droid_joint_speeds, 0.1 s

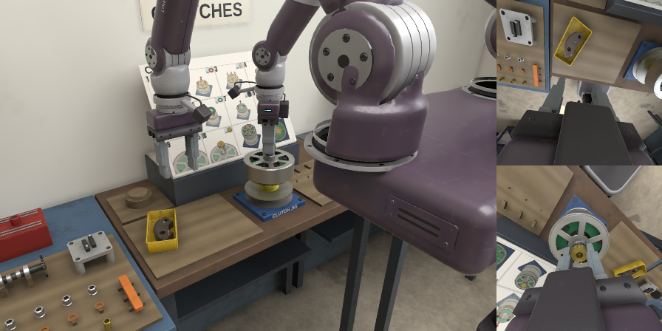R joints -25 44 29 73 0 35 157, 471 4 164, -1 0 -100, -74 67 0, 29. L joints 11 29 33 92 -1 27 -9, 439 263 195, 0 1 -100, 0 -100 -1, 52. Torso joints 799. Base. Camera -197 532 532, 74 -51 -44, -57 -82 -1

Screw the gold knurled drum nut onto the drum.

[0.02, -0.02, 0.02, 0.02, 0.04, -0.05, 0.19, 1.00, 0.00, 0.00, 0.00, 0.00, 0.00, 0.00, 0.00, 0.44, 0.000, 0.000, 0.000, 0.00]
